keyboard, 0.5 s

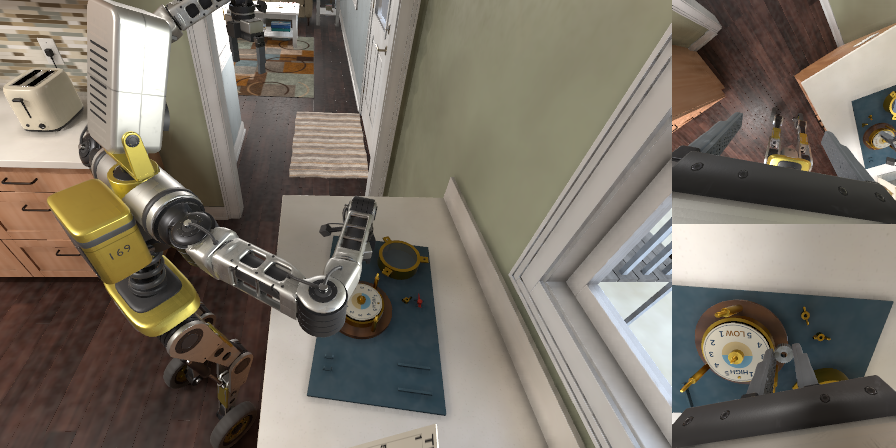R 94 748 616, 0 100 1, -18 -1 98, 24. L -236 382 1070, 0 100 0, 74 0 -67, 110. Base. Camera 846, 4 69 72, 100 -6 0

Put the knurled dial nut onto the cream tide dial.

R> d18 f3 s73 q20 x9
